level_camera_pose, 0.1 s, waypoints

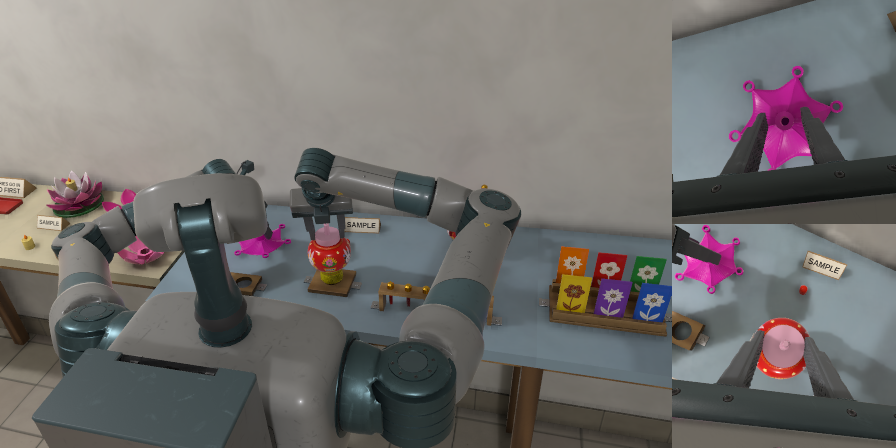R -84 776 1124, 0 89 46, 100 0 0, 56. L -283 891 1315, 17 90 41, 92 0 -39, 48. Base. Camera 928, -5 56 83, 100 8 0
R479694531500589546600500500056 L429723579517590541592500461048 B500500500

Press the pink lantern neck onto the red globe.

R479699531500590544600500500046
